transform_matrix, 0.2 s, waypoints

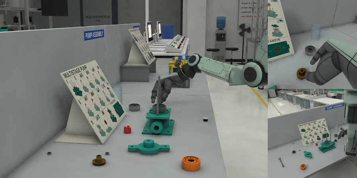R 620 -369 67, 37 38 -85, 71 -70 0, 15, tips 20 32 149, 20 79 150, 8 53 90, -13 49 80. Base. Camera 432 1219 448, 18 -96 -20, -98 -18 -1
matrix: 0.592 0.713 0.374 0.620 0.605 -0.701 0.378 -0.369 0.532 0.002 -0.847 0.067; gripper: 0.015; thumb: 0.020 0.032 0.149; index: 0.020 0.079 0.150; middle: 0.008 0.053 0.090; ring: -0.013 0.049 0.080
base: 0.000 0.000 0.000

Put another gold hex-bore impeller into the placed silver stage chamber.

matrix: 0.596 0.709 0.377 0.620 0.604 -0.705 0.371 -0.368 0.529 0.006 -0.848 0.060; gripper: 0.014; thumb: 0.020 0.033 0.148; middle: 0.009 0.053 0.089
